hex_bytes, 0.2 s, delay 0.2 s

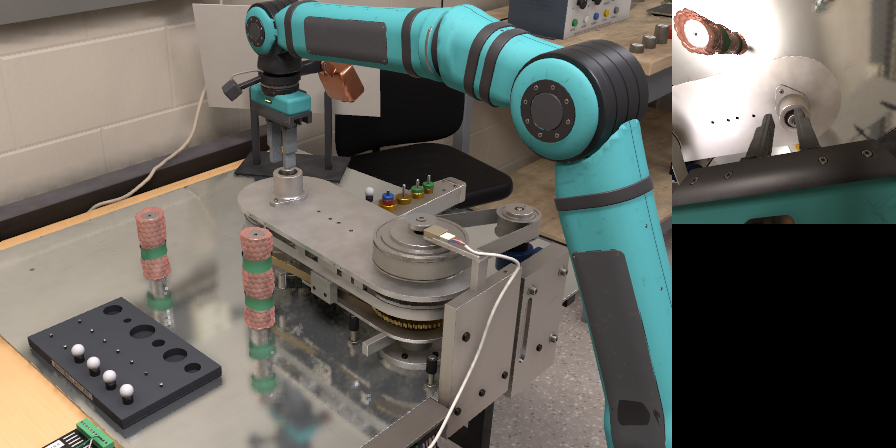R -93 497 1253, 0 100 0, -64 0 77, 29. Base. Camera 730, 0 45 90, 100 0 0

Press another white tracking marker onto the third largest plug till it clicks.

A687D47FD800800800BD2800800800
